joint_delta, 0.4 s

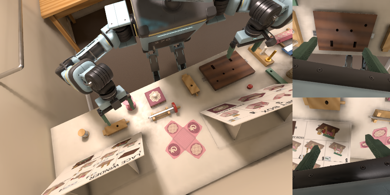R joints 111 63 -52 116 82 -104 20, 507 -337 194, 34 1 -94, -43 89 -14, 110. L joints 118 65 -58 137 110 -110 76, 345 273 172, 0 0 -100, 1 -100 0, 110. Torso joints 309. Base. Camera 766 -182 798, -45 -4 -89, 21 97 -15

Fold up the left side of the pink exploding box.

R511486494498490491492500 L500500500500500501500500 B500500500
